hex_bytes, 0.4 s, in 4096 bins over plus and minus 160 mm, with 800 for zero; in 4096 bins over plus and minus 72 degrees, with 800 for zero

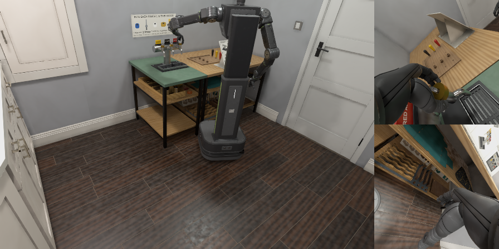R 702 855 2052, 19 98 -5, -25 10 96, 81, tips 13 -10 103, 18 89 104, 3 90 105, -11 90 102, -24 88 86. L -47 523 2339, 0 100 0, -79 0 -61, 38, tips 13 -14 105, 20 -65 105, 4 -64 106, -8 -35 47, -18 -35 43. Base. Camera 1515, 3 55 84, 100 -5 0

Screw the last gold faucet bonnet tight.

8008008008008008000008008008008008008008008008008008008008008008007FD80C8037FD7F470F85E7FE7ED80080080080080D80B8008038158557FC81D845800800800
